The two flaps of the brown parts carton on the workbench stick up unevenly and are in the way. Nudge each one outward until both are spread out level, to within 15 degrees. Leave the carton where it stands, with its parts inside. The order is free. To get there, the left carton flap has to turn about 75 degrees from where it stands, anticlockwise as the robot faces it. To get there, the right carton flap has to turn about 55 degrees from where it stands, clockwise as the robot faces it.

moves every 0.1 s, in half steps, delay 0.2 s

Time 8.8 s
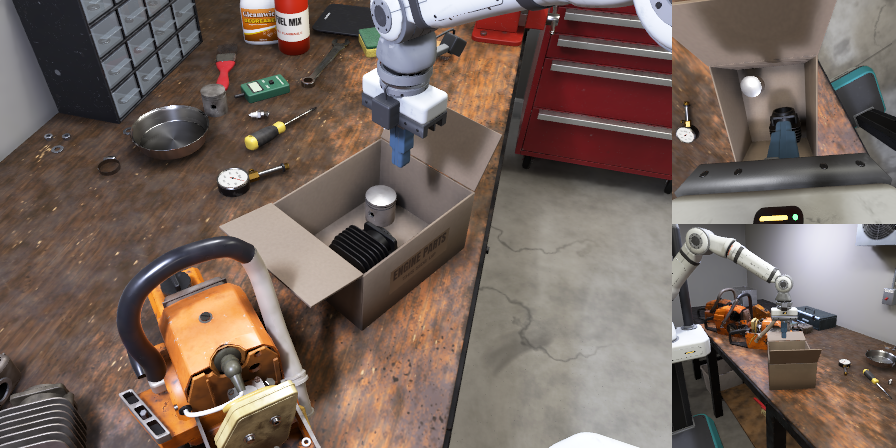C544 R523633416506600506569500428000e560537337

R577504580518500484500
R566510566511500489500
R556518556
R547526547
R542536541
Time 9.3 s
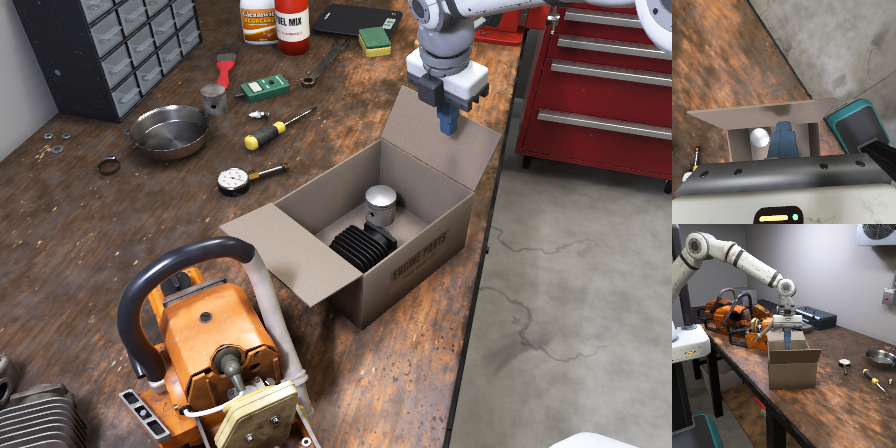C544 R541635434517597516569500428000e564542345

R534540534
R527544525
R519542518
R513538513
R506526508
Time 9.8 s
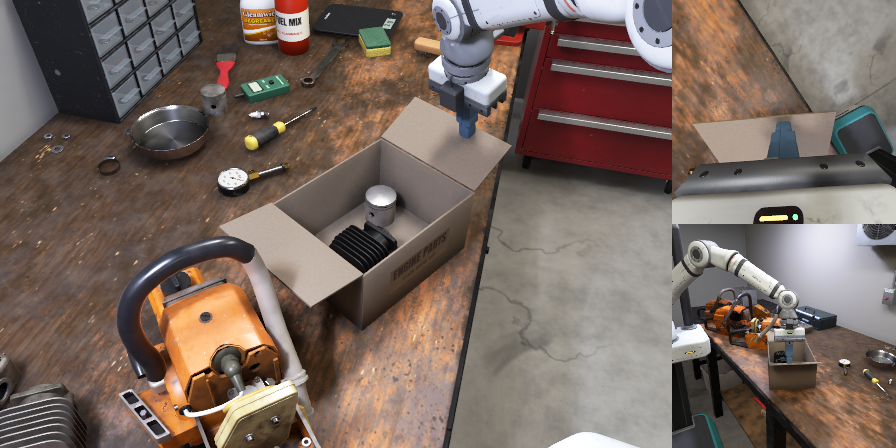C544 R549645442517597516569500428000e567549352

R502516503
hold
R502504499
hold
hold
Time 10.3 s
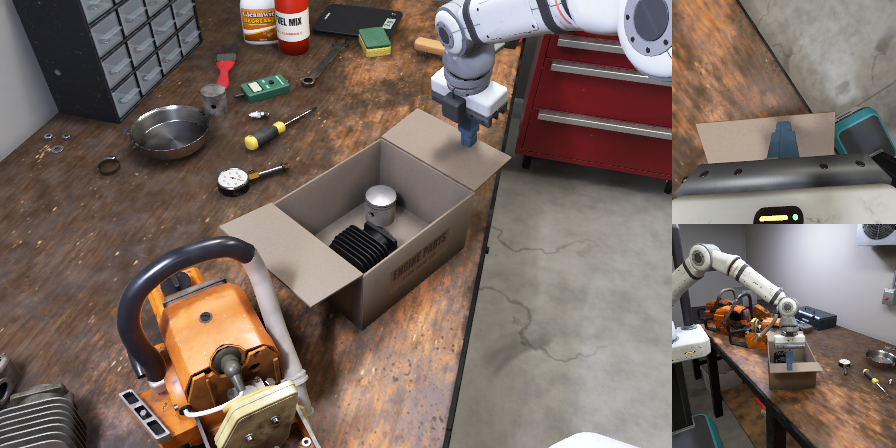C544 R550649443517597516569500428000e567551354

hold
R502490499502500499540
R500480497502500499540
R501458492500500500540
R503442485500500500540
R506424478500500500540
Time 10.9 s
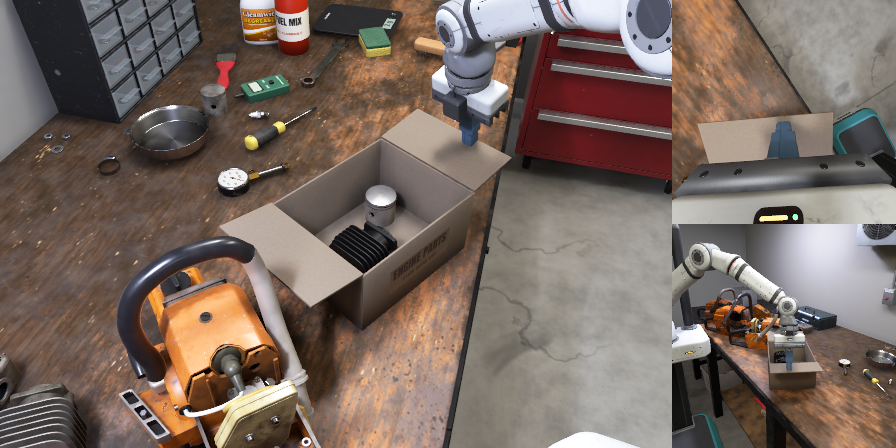C544 R550646442518597517569500428002e567549352

R508418471500500500540
R510422467500500500540
R512432466500500500540
R508448471500500500540
R504464479500500500540
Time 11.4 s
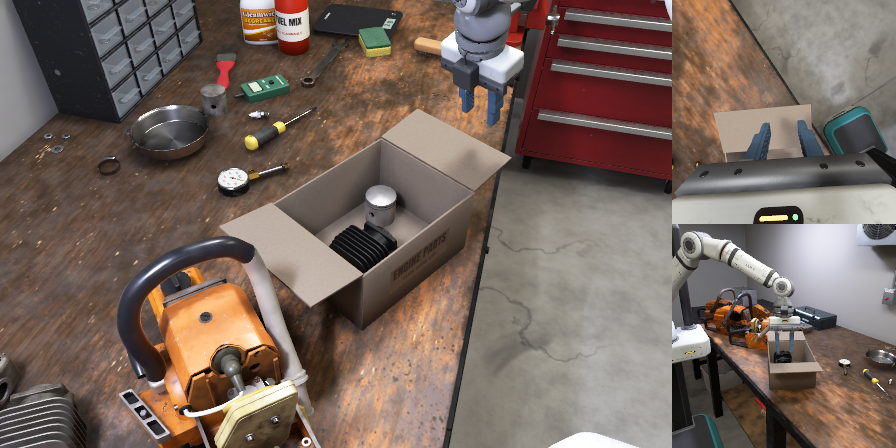C544 R552628436518597517569500428047e570537342

R503482488497500500540
R502490493498500501540
R500496497500500500500
hold
hold
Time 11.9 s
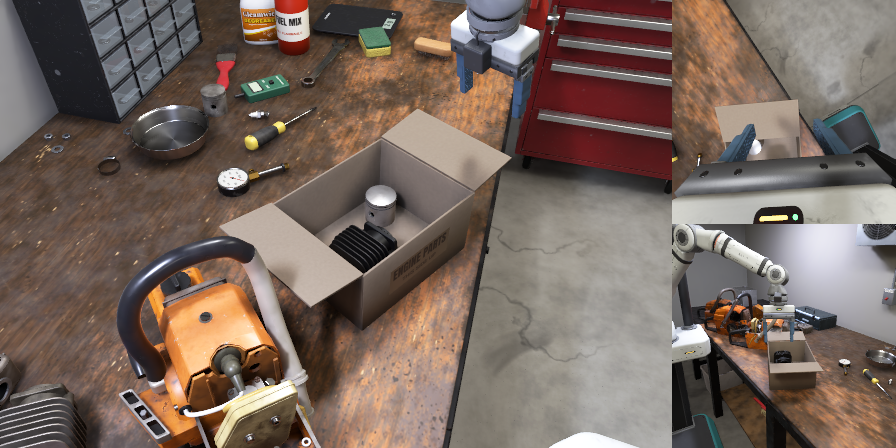C544 R553621432517597517569500428092e572533339

hold
hold
hold
hold
hold
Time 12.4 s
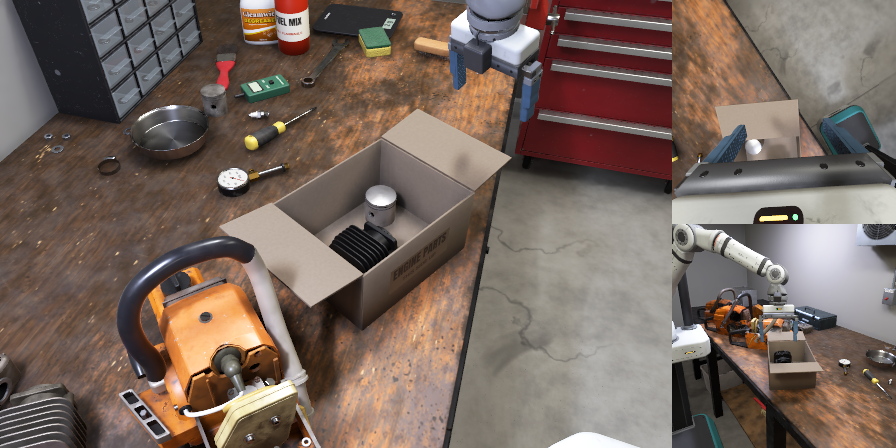C544 R553621432518597517569500428110e571533339

hold
hold
hold
hold
hold
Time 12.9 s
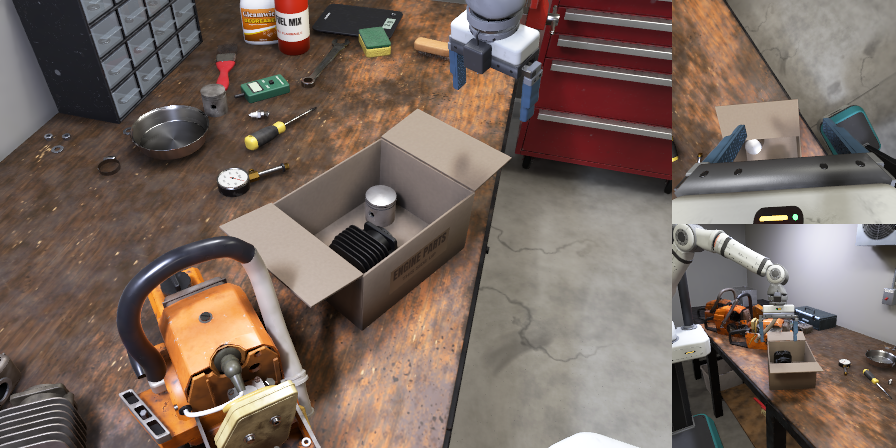C544 R553621432518597517569500428110e571533339

done
